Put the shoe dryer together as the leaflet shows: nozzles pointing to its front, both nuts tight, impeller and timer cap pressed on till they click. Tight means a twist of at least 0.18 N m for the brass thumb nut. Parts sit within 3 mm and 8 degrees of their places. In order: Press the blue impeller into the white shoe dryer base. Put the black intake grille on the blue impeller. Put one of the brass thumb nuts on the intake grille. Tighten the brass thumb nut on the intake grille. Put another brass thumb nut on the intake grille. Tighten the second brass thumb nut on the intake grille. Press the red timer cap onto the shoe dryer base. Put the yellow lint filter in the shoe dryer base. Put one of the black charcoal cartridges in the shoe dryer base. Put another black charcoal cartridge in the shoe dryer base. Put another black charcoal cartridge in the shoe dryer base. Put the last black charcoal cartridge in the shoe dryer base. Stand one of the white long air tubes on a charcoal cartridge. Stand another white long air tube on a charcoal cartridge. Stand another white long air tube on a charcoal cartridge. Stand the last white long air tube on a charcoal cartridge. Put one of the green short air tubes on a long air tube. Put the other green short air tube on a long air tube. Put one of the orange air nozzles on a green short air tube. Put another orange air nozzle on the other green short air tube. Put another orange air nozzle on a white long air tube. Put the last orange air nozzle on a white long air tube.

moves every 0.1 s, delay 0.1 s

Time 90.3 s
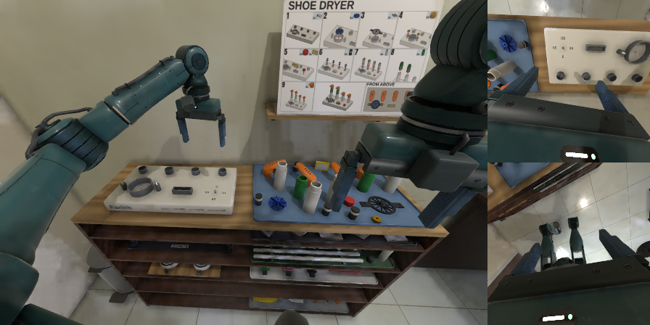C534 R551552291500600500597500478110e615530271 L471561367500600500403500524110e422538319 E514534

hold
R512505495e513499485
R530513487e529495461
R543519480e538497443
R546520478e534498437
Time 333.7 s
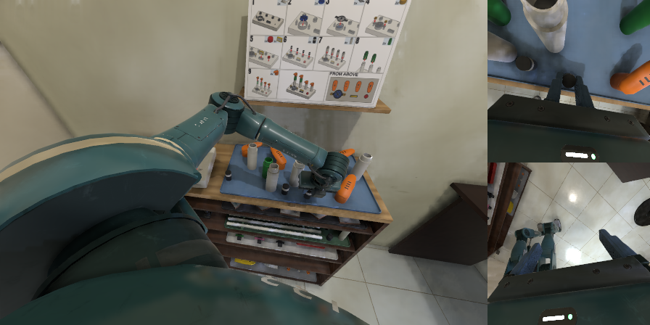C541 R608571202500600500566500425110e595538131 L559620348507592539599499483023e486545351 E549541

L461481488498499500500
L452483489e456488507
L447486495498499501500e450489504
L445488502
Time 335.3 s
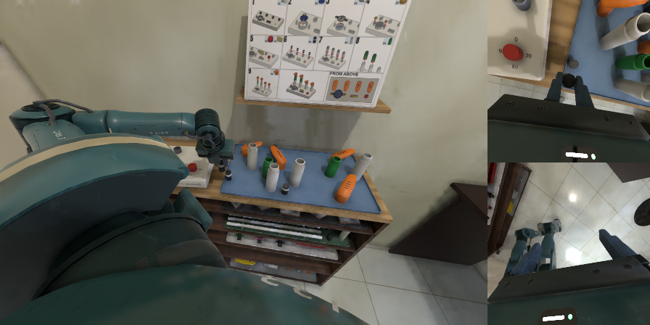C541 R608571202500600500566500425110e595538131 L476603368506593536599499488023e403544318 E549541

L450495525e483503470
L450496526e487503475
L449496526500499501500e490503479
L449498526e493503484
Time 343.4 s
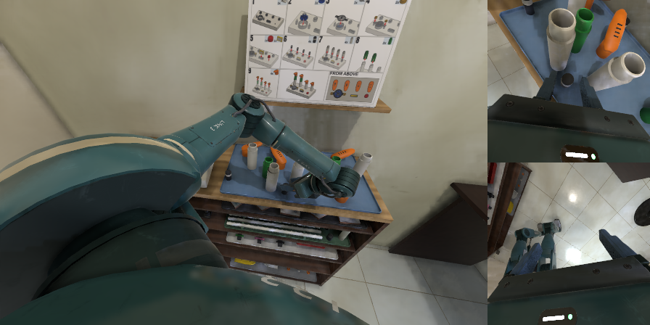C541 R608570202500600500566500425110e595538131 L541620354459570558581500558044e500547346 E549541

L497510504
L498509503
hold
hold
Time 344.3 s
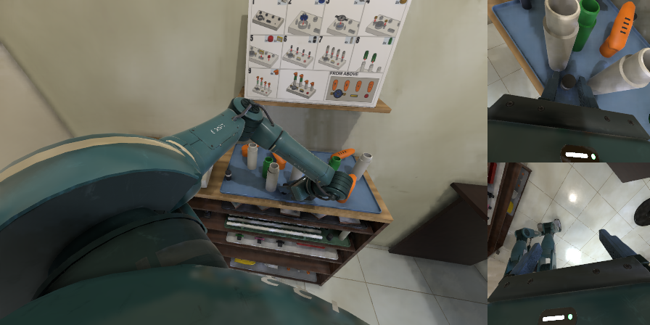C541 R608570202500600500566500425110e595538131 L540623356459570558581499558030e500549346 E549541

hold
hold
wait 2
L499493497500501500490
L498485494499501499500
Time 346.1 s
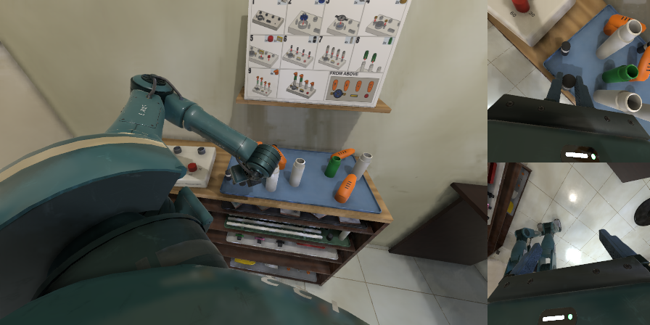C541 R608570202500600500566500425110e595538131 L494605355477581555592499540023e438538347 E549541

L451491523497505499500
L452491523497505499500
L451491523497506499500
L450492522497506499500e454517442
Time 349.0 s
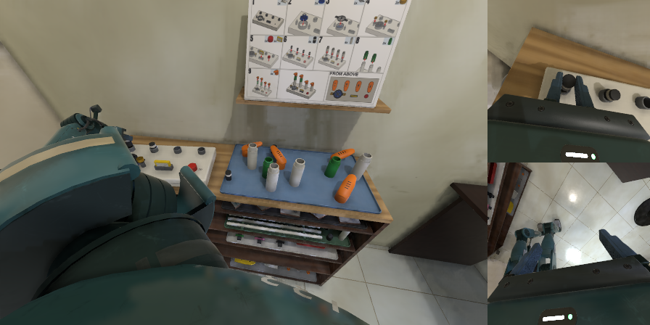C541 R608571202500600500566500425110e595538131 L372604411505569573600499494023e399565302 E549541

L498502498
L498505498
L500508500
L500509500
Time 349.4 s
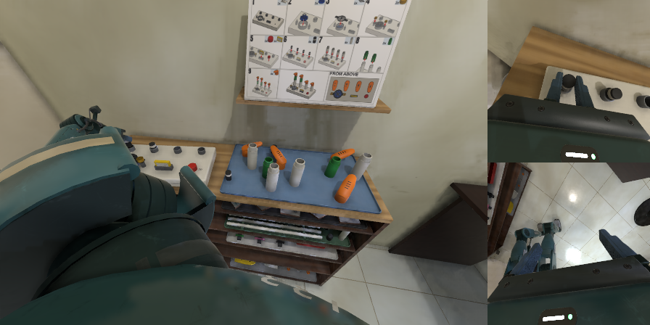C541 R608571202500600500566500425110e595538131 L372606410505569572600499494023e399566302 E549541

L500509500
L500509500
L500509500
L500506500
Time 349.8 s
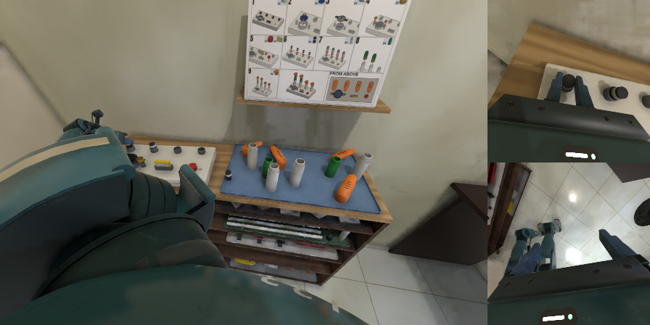C541 R608571202500600500566500425110e595538131 L372609411505569572600499494023e400567302 E549541

L500504500
hold
hold
hold
L500502500500501500514
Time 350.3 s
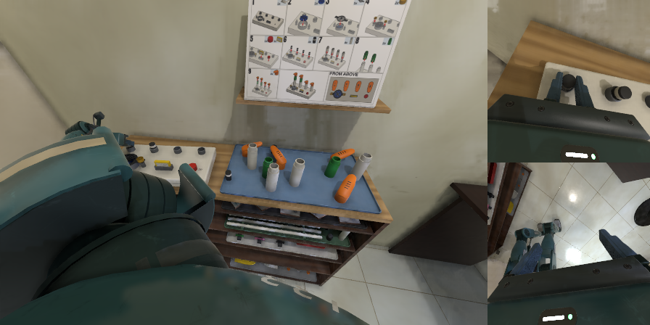C541 R608571202500600500566500425110e595538131 L372610411505568573600499494023e400567302 E549541

L501501501
hold
hold
hold
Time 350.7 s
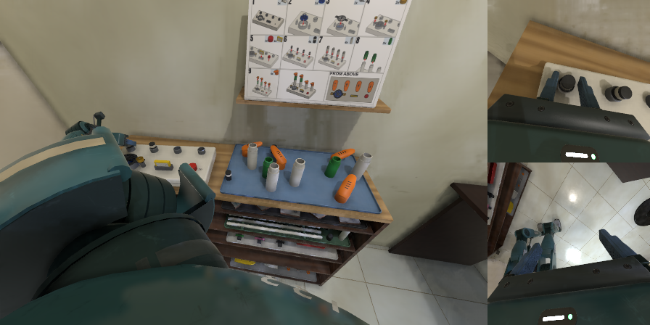C541 R608571202500600500566500425110e595538131 L372611411505568573600499493037e400567302 E549541

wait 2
L499490496
L499481491
L502476489498500500500e492491488
L507476490494501500508e493487492
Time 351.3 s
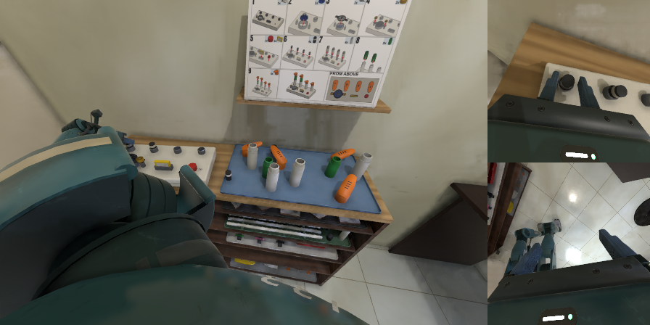C541 R608571202500600500566500425110e595538131 L372606408505569572600499493037e398565299 E549541

L520478490488503501500e492478498
L533479489484505502500e493474502
L545483488483504502500e495476504
L551489486483503502500e497480504
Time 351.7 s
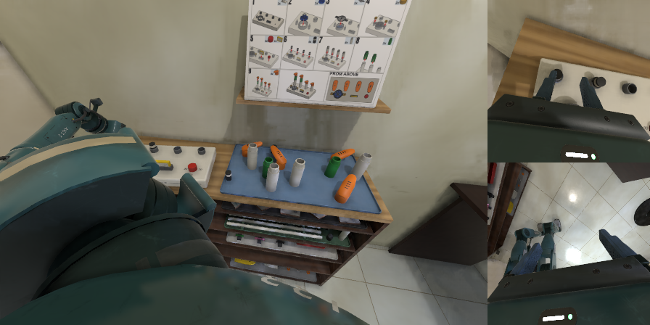C541 R608571202500600500566500425110e595538131 L380598404507579561599499490045e396558298 E549541

L554495484486502501500e498487501
L555499484490502501500
L555503483493501501500
L555505483495501500500
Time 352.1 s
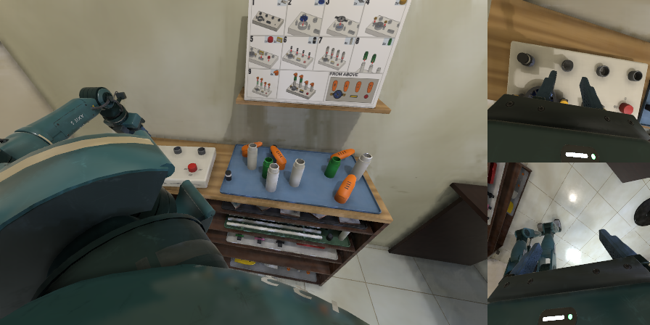C541 R608571202500600500566500425110e595538131 L405595397506590543599500486045e394551298 E549541

L555507483496500500500e500498501
L554508484497500500500e501500504
L555508483497501500500e502500507
L554509483e503498510
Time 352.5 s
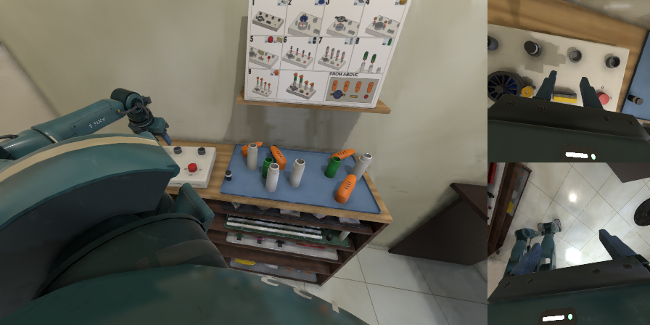C541 R608571202500600500566500425110e595538131 L424598391506592539599500486045e394550299 E549541

L553509484e505497514
L554511483499500499500e506496517
L553512483e508498520
L554514483500501499500
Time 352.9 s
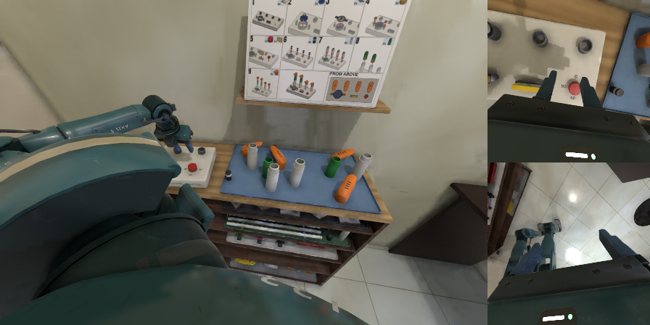C541 R608571202500600500566500425110e595538131 L450602382506593537599499486045e397548307 E549541

L553514484
L552514483501501500500
L550514484
L547516486501501499500
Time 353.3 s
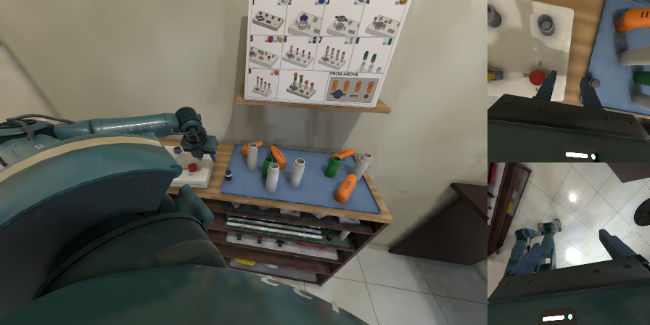C541 R608571202500600500566500425110e595538131 L469607376507592537599499485045e402546316 E549541

L536516490
L523514494
L511509498500500500500
L503503500
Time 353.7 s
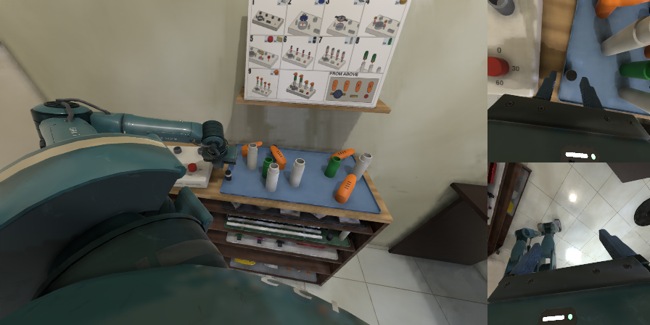C541 R608571202500600500566500425110e595538131 L485615371507592538599499484045e412543329 E549541

hold
hold
hold
hold
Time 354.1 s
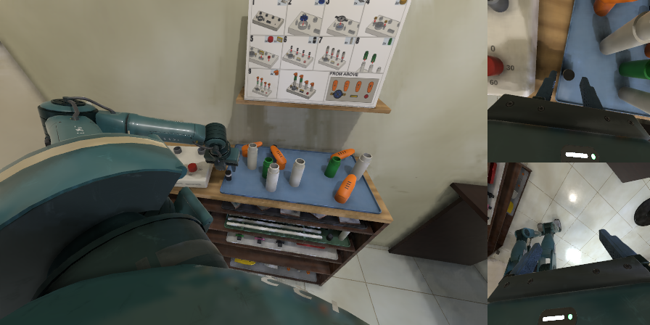C541 R608571202500600500566500425110e595538131 L486615372507592538599499484045e412543329 E549541

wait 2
L500508502501500500500
L501515504
L501518504
L501515503
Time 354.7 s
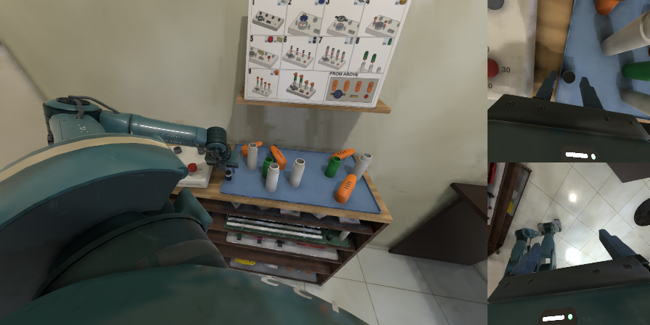C541 R608571202500600500566500425110e595538131 L486620373507592539599499484045e414543331 E549541

L500511502
L500509501
L500505501
hold
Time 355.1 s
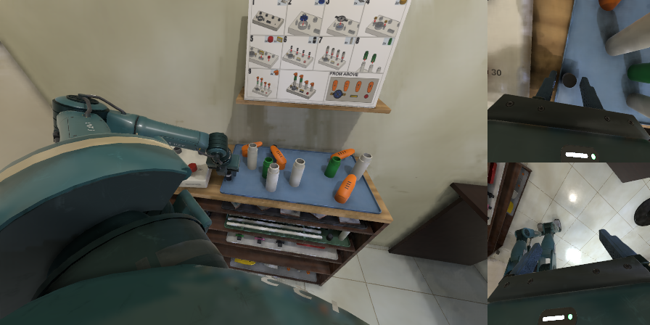C541 R608571202500600500566500425110e595538131 L486624374507592539599499484045e416543333 E549541

hold
L500500500500500500472
hold
hold
hold
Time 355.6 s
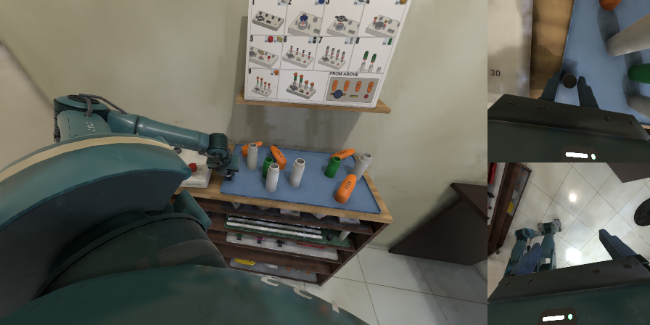C541 R608571202500600500566500425110e595538131 L486624374507592539599499484026e416543333 E549541

hold
hold
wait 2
L500492500500500500490
L499484500
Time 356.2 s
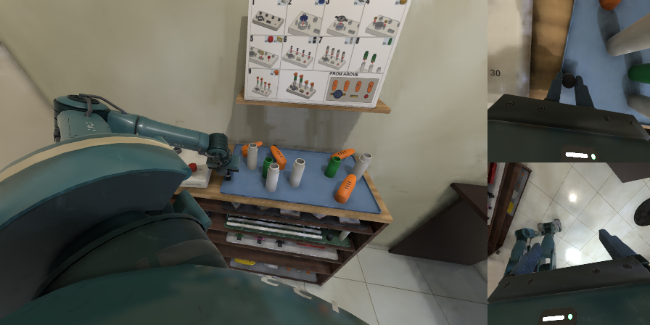C541 R608571202500600500566500425110e595538131 L486623374507592539599499484023e415543332 E549541

L494479503
L488476508
L478474514500499500500
L469473519500498500500e481508477
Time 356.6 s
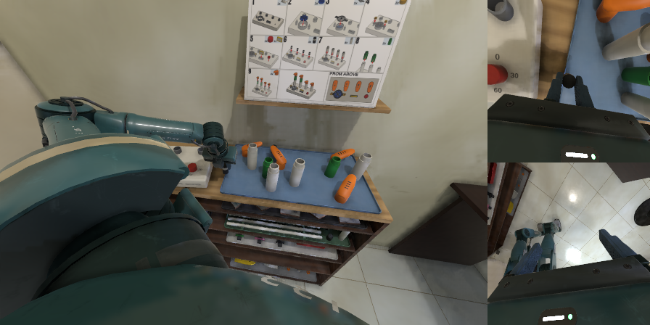C541 R608571202500600500566500425110e595538131 L483614376508592539599499484023e412543329 E549541

L461475522500497500500
L458479522499497500500
L455486522
L455492523500498500500e489505482
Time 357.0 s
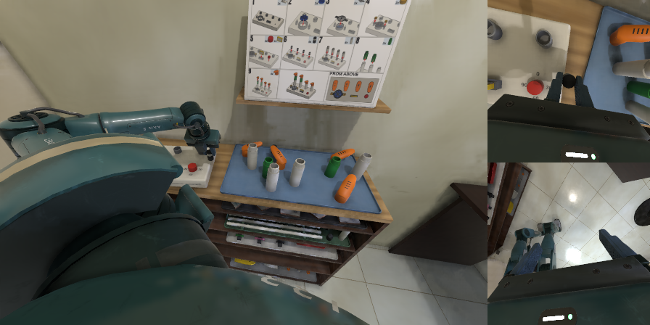C541 R608571202500600500566500425110e595538131 L466604385506592539599498487023e404545319 E549541

L453494523500497501500e492506486
L454495524500497501500e494505489
L453496525500498500500
L454498525500498500500
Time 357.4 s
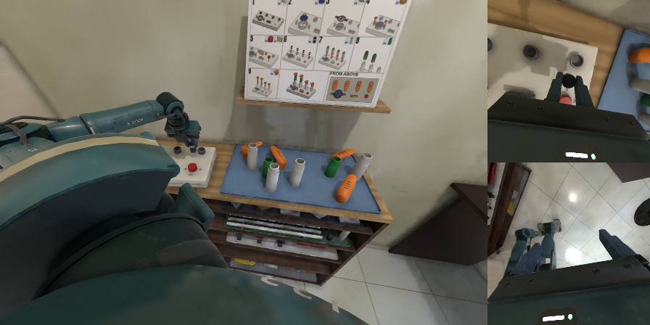C541 R608571202500600500566500425110e595538131 L447602395505592538600499491023e400548313 E549541

L458501523501498500500
L463503521501498501500e501502501
L473506515501498501500
L484508509501499500500
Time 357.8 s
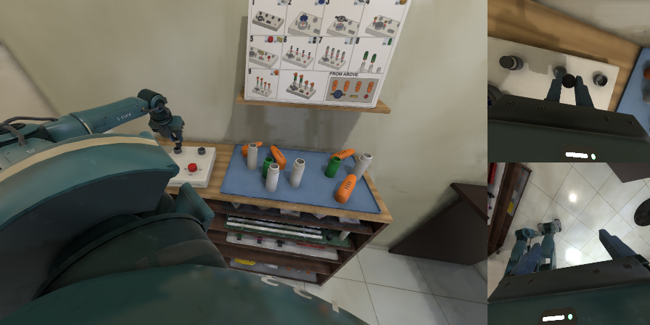C541 R608571202500600500566500425110e595538131 L430602404504592539600499493023e400548312 E549541

L492507504
L497503501501500500500
hold
hold
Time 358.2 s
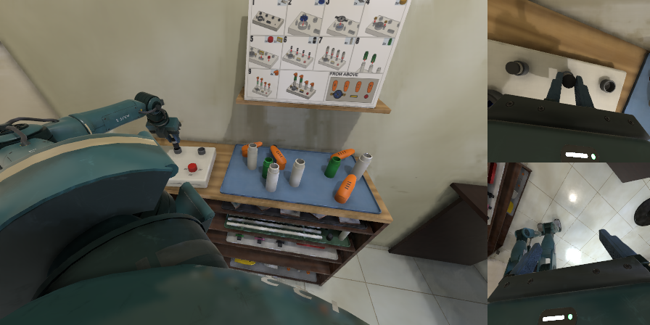C541 R608571202500600500566500425110e595538131 L427605406504591540600499494023e400548313 E549541

hold
L500503500
L500506500
L500508500
L500509500
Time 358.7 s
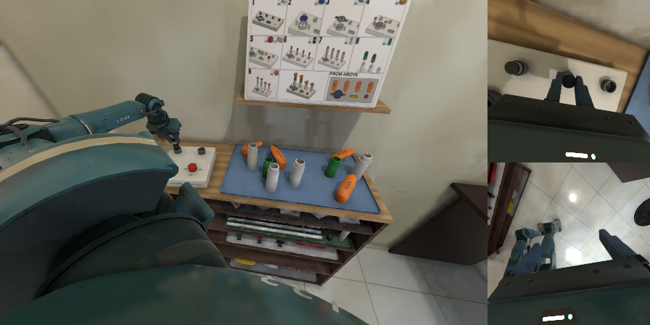C541 R608571202500600500566500425110e595538131 L427606406504591540600499494023e400548313 E549541

L500509500
L500509500
L500509500
L500509500
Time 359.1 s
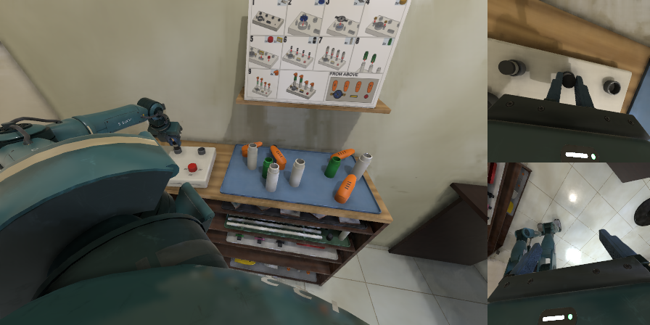C541 R608571202500600500566500425110e595538131 L427610406504591540600499494023e401548313 E549541

L500506500
L500504500
hold
hold
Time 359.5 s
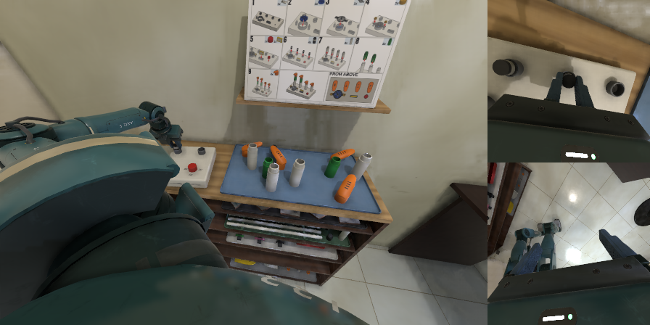C541 R608571202500600500566500425110e595538131 L427612406504591541600499494023e401548314 E549541

hold
L500501500500500500514
L500500500
hold
hold
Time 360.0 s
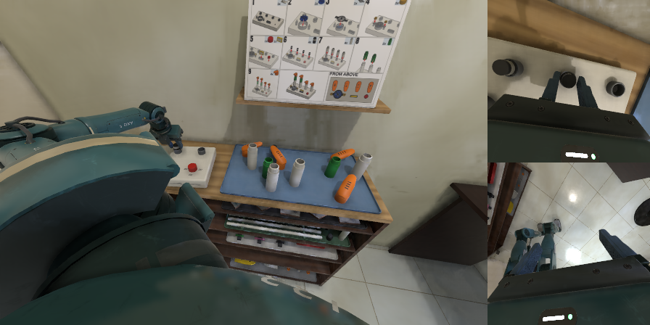C541 R608571202500600500566500425110e595538131 L427612406504591540600499494037e401548313 E549541

hold
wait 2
L500493499
L500486498e498503496
L500481497498500500500
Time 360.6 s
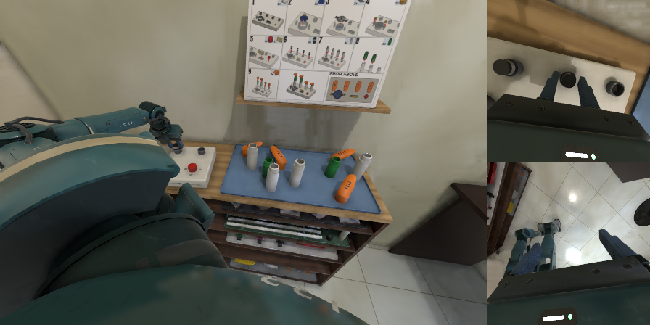C541 R608571202500600500566500425110e595538131 L427611406504591541600499494037e400548313 E549541

L500480497497500500500
L500482498499500500500
L500485499502500500500
L499491500
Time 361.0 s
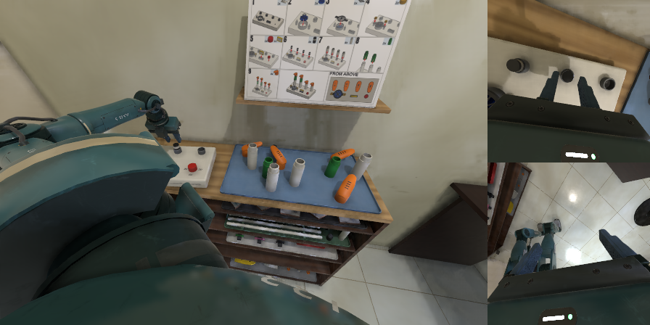C541 R608571202500600500566500425110e595538131 L427603405504592539600499494037e400548312 E549541

L499497500501500500500
hold
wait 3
L501501500
hold
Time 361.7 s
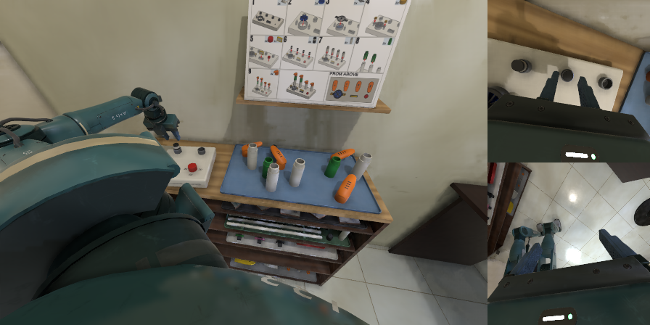C541 R608571202500600500566500425110e595538131 L427601405504591541600499494037e399548311 E549541

hold
hold
B503502500
B511509500
B522518500
